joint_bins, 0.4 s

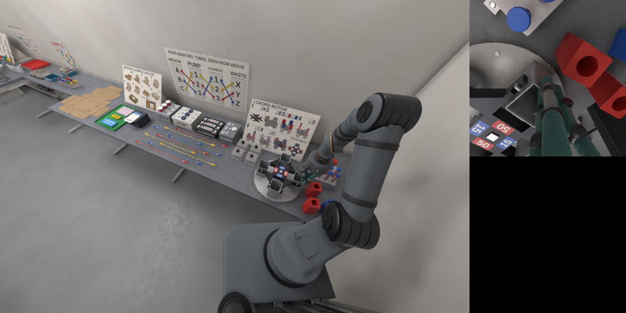R joints 69 -53 34 127 -3 21 4, 404 -227 895, 1 1 -100, -47 -88 -1, 8. Torso joints 805. Base. Camera 15 165 1632, 61 -3 -79, -5 -100 0

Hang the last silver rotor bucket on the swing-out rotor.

127 128 128 128 126 128 131 49 128 128 128 128
